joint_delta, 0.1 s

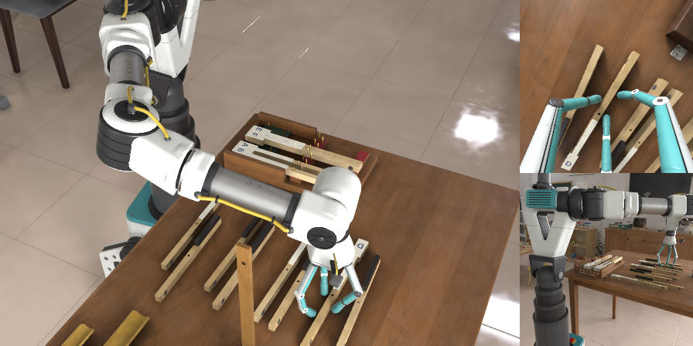R joints 101 68 -108 71 -84 76 12, 584 -506 757, 0 0 -100, -99 17 0, 41, tips 0 -18 200, 27 15 200, -27 16 199. Torso joints 244. Base. Camera 728 -1265 1764, -26 71 -66, 94 33 -2

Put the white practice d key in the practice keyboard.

R500500500500500500500496t500506500i498499500m502498500
